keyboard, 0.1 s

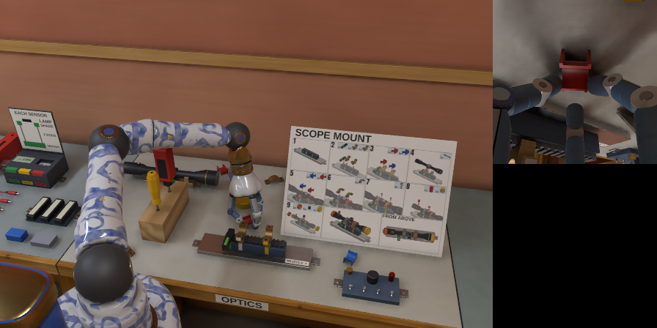R -9 892 991, 14 94 -30, 99 -16 -5, 26, tips 0 -22 147, 18 11 146, -17 10 146. Base. Camera 915, -2 57 82, 100 3 0

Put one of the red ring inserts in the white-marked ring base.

> x8 thumb 0 5 -1 index -6 -3 -2 middle 1 -1 -2
